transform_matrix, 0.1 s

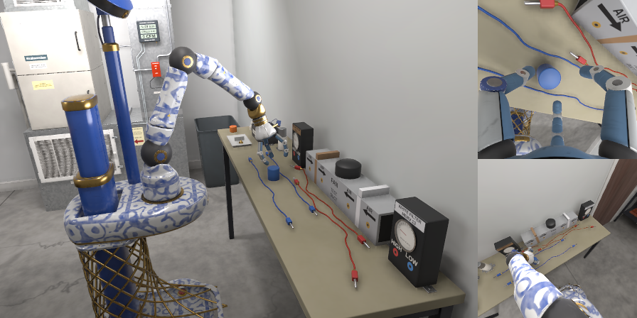R 524 86 99, 30 -18 -94, 0 -98 18, 80, tips 0 -48 147, 42 24 147, -42 24 147. Base. Camera 169 -1200 610, 15 92 -36, 98 -18 -5
matrix: 0.954 -0.005 0.301 0.524 0.051 -0.983 -0.176 0.086 0.296 0.183 -0.937 0.099; gripper: 0.080; thumb: 0.000 -0.048 0.147; index: 0.042 0.024 0.147; middle: -0.042 0.024 0.147
base: 0.000 0.000 0.000

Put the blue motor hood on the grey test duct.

matrix: 0.954 -0.004 0.300 0.523 0.052 -0.983 -0.176 0.086 0.296 0.184 -0.937 0.092; index: 0.041 0.024 0.147; middle: -0.041 0.024 0.147
